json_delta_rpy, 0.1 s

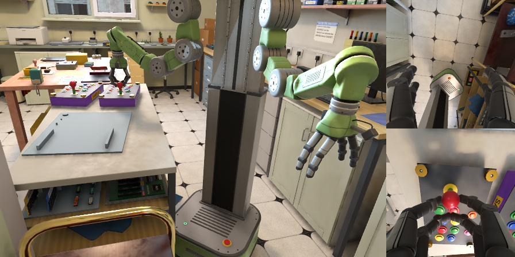R 74 -612 113, -5 -5 -100, 65 -76 1, 26, tips 17 -21 146, 18 21 147, -18 5 141, -18 -5 141. L 417 461 138, 0 0 -100, 79 -62 0, 126, tips 18 74 147, 18 -74 147, -18 -74 147, -18 74 147. Base. Camera 1109 442 494, -80 -45 -41, -50 86 3

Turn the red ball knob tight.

{"right": {"position": {"x": 0.5, "y": -0.2, "z": 0.0}, "rotation": {"roll": 0.0, "pitch": 0.0, "yaw": -0.9}, "grip": 0.09}}
